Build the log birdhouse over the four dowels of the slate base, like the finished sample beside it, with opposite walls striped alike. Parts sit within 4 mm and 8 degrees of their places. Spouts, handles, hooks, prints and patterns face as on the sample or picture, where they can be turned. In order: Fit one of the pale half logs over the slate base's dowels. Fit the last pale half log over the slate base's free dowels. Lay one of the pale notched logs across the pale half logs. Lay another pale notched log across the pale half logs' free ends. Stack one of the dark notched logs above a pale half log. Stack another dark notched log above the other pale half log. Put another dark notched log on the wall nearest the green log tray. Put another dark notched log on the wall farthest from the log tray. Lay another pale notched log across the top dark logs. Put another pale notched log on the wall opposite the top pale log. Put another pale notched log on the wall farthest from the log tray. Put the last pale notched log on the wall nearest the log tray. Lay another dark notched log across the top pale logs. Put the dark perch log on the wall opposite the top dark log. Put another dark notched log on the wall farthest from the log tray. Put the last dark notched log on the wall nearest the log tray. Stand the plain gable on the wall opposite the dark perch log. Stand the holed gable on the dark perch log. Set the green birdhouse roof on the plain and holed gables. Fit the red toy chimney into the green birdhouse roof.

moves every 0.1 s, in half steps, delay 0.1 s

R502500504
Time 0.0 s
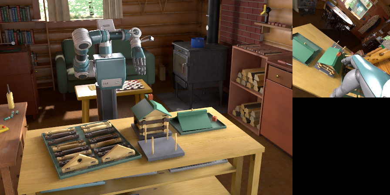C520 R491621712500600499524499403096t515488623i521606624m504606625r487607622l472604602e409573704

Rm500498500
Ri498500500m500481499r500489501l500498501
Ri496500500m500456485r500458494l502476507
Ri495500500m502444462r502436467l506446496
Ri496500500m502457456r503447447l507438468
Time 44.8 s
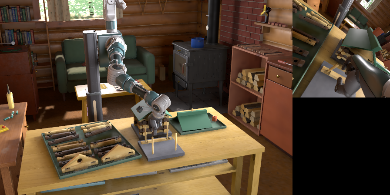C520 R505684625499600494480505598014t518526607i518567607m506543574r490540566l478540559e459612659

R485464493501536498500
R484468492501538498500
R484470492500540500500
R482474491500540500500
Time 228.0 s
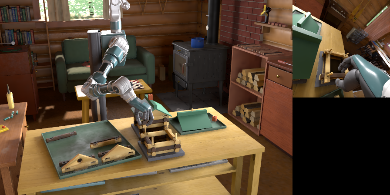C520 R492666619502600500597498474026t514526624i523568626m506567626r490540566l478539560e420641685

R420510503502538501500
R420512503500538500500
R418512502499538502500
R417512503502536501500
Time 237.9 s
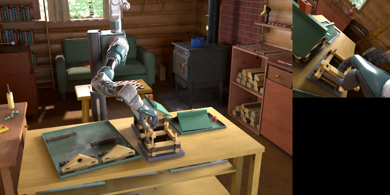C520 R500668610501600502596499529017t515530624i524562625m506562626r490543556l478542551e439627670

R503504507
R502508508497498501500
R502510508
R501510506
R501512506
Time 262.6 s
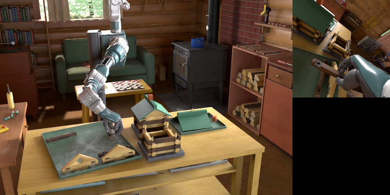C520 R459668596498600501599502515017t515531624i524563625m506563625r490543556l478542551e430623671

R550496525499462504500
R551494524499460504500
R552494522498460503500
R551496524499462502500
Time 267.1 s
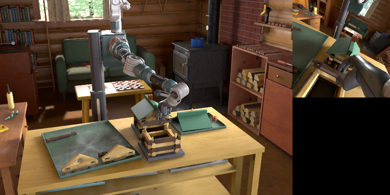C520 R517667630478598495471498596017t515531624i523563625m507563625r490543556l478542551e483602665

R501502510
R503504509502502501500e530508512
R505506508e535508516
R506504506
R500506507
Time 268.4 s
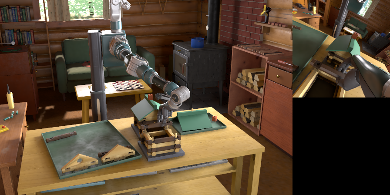C520 R518671630478598497472497596017t515531624i523563625m507563625r490543556l478542551e487604667

R496514509
R493528510
R492532512
R493524510
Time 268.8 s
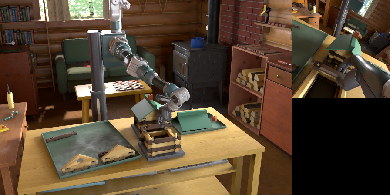C520 R518674630478598497472497596017t515531624i523563625m507563625r490543556l478542551e488605668

R493516510
R495508511
R496504509
hold
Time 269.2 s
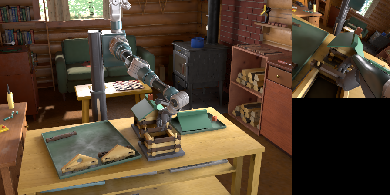C520 R518678630478598497472497596017t514530624i523562625m507563625r490543556l478542551e488607668

Rt503516495i499493498m499495499
hold
Rt502512497i499494498m500496499
R496498509t501504499i500498499m500498499
R498498511t500499500i500501500m501500499
Rt500498500m500501499
Rt500498500i500501500m500502500
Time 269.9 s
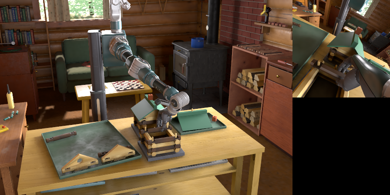C520 R518678630478598497472497596021t514528624i523564625m507564625r490543556l478542551e489608669

Rt500498500i500502500m500502500
Rt500498500i500503500m500502500
R496496509
R496486509t501499500m500501500r500499502l500498504e517502511
R498470511i500501500m500501500r500498506l500499503e515486510
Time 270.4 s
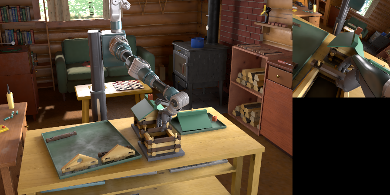C520 R517677630478597497472497596025t514526624i523567625m507566625r490543556l478542551e489608669

R497456512m500501501r500498504l501498506e513470509
R495450511r500497504l501499504e512464508
R495452511r500498503l501499504e515464510
R497464512r500499503e517476511
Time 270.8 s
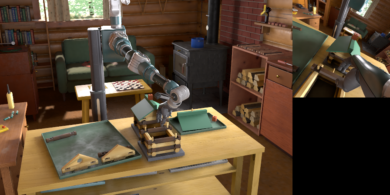C520 R517668630478598497472497596026t515526624i523567625m507567625r490540562l479539557e489600669

R498480511r500500502l500500502e515494510
Rr500500502
Rr500500502
hold
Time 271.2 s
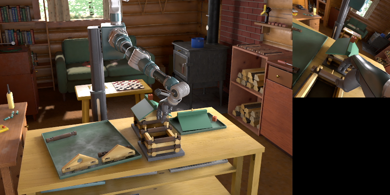C520 R518665630478598497472497596026t515526624i523567625m507567626r490539564l479539560e490595669

Rr500501501
B500500499
R497498512 B497501492
B491502476
B484503457
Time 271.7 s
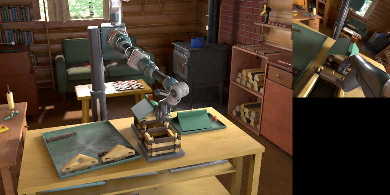C520 R516665629478597497474497596026t515526624i523567625m507567626r490540566l479539560e489595669

B478503442
B476504436
B477504439
R501496517 B482504450
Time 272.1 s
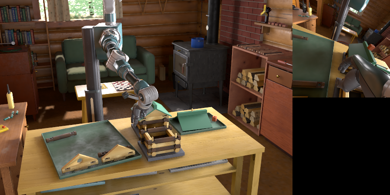C520 R479665618478598501490497599026t515526624i523567625m507567626r490540566l479539560e462595662

B488503467
hold
hold
hold
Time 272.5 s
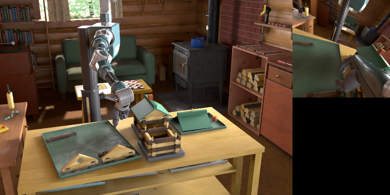C520 R461665616478598502498497600026t515526624i523567625m507567626r490540566l479539560e441594661

R497498515
R490496515500500500500
hold
hold
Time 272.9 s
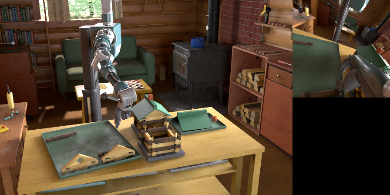C520 R462665616478597503498497600026t515526624i523567625m507567626r490540566l479539560e442593661

hold
hold
R496502524503508492500
R496506531508518484500
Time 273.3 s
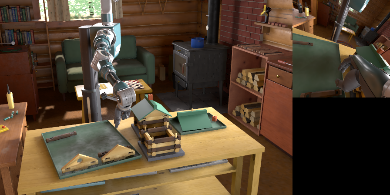C520 R462665617478598503498497600026t515526624i523567625m507567626r490540566l479539560e442593661

R493508533513526480500
R493510533516528479500
R492510535516530479500
R490508537515530481500
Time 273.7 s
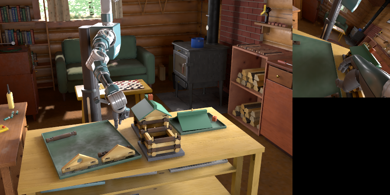C520 R462668621494599515515486598026t515526624i523567625m507567626r490540566l479539560e436593660

R487506535515532484500
R487506532516532486500
R487504527513528492500
R489504524509520494500
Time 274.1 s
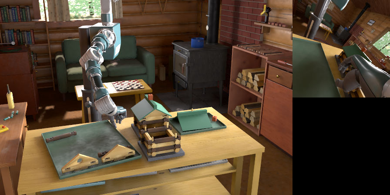C520 R460669626509596526534473590026t515526624i523567625m507567626r490540566l479539560e429592660

R491502521509516497500
R489502521509516497500e488556507
R490500522510518495500e478554512
R485496523509518497500e468542513
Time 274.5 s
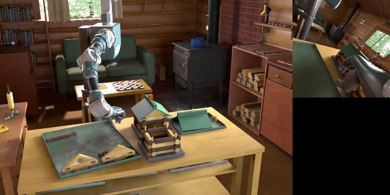C520 R459670628514594531543466584026t515526624i523567625m507567626r490540566l479539560e425592660

R478496526507520500500e460532510
R478494526506518499500e462522511
R480492527504520501500e457518510
R481492529504522501500e449520512
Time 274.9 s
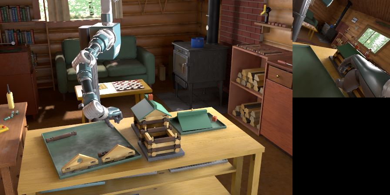C520 R456671630519592534553461575026t515526624i523567625m507567626r490540566l479539560e418595661

R480492527504524501500e447516516
R477494528506526502500e448518518
R475494527507530504500e443520522
R469496525507536507500e433524530
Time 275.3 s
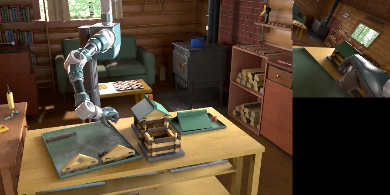C520 R452671632524591534567459562026t515526624i523567625m507567626r490540566l479539560e406595665

R464496522506538509500e429532540
R462498518505538510500e432544546
R460498514504538512500e438544551
R458498513503538514500e446538546
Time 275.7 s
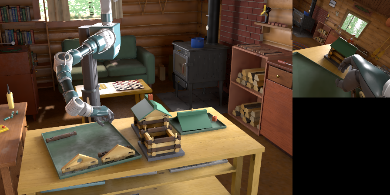C520 R443671635526591531584463540026t515526624i523567625m507567626r490540566l479539560e388599674

R458498513501536513500e452532548
R455498511500536514500e456534553
R447500511499538516500e458528554
R449500512499538516500e464530555
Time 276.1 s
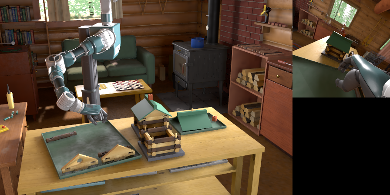C520 R434671636524594525594471516026t515526624i523567625m507567626r490540566l479539560e373604688

R450500511497536515500e470528554
R450500511496536517500e475530553
R455502511496536514500e479528551
R452502512496536514500e482524550
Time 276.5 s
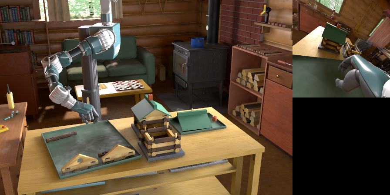C520 R422671638519596518598482490026t515526624i523567625m507567626r490540566l479539560e363608703

R449504512493536515500e485526552
R447506511493536515500e491534554
R446510513494536513500e498542554
R446512513494536513500e504548553
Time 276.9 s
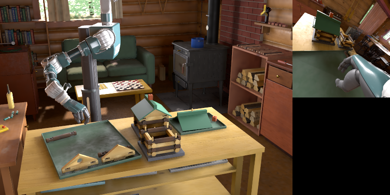C520 R409672640512599509592492462026t515526624i523567625m507567626r490540566l479539560e358615721

R444516516492536512500e510552554
R444518516492536512500e518556552
R441522517493538510500e525558550
R441528517495538508500e533562545
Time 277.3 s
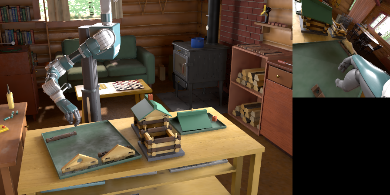C520 R398675642507600503581496442026t515526624i523567625m507567626r490540566l479539560e359623733

R439534520495538508500e532552542
R443536522496536507500e524534537
R449534519497532505500e514520526
R461532515498524503500
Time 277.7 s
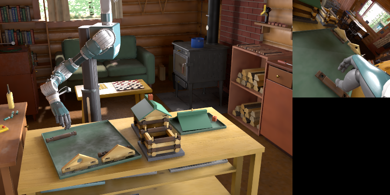C520 R384683647502600499561498421026t515526624i523567625m507567626r490540566l479539560e365633748

R480530509498514503500
R495526504
R502514501
R502506501
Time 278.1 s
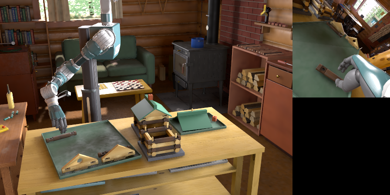C520 R381688647501600498556498417026t515526624i523567625m507567626r490540566l479539560e366635750

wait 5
R503502502
hold
hold
R503500502
